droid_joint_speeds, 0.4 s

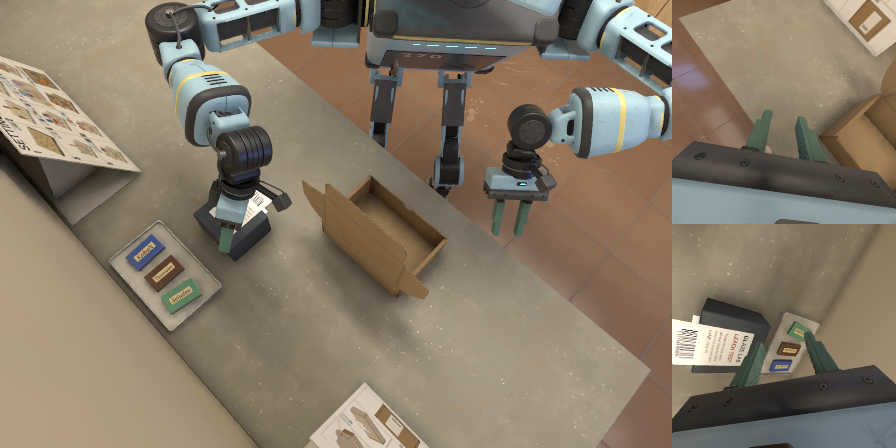R joints 136 65 -95 104 73 -87 -48, 572 -424 155, 36 -24 -90, 93 -2 38, 55. L joints 142 34 -107 128 -122 80 -80, 518 120 130, 64 1 -77, 2 -100 0, 34. Torso joints 321. Base. Camera 913 -209 1039, -39 -1 -92, -6 100 1

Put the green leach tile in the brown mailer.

[0.00, 0.00, 0.00, 0.01, 0.00, -0.01, 0.01, 0.50, 0.00, 0.01, 0.00, 0.01, 0.00, 0.00, 0.00, 0.69, 0.000, -0.007, -0.088, 0.211]
